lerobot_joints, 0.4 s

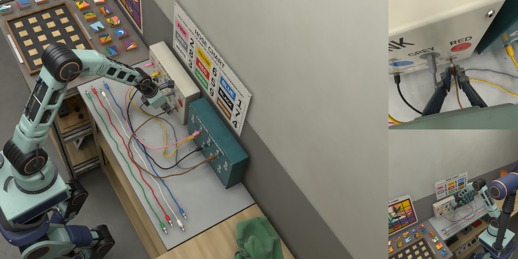R joints -8 29 -5 110 -4 16 13, 606 22 73, 42 -3 -91, -9 -100 0, 14. Torso joints 316. Base. Camera -12 -875 1543, 37 42 -83, 81 -58 6
{"j1.pos": -8.2, "j2.pos": 29.2, "j3.pos": -5.3, "j4.pos": 110.1, "j5.pos": -4.0, "j6.pos": 16.3, "j7.pos": 12.9, "grip.pos": 10, "t1.pos": 316.1, "forward.pos": 0.0, "left.pos": 0.0, "turn_left.pos": 0.0}

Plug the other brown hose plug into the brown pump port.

{"j1.pos": -7.9, "j2.pos": 30.3, "j3.pos": -5.2, "j4.pos": 108.2, "j5.pos": -3.9, "j6.pos": 16.8, "j7.pos": 12.7, "grip.pos": 0, "t1.pos": 316.1, "forward.pos": 0.0, "left.pos": 0.0, "turn_left.pos": 0.0}
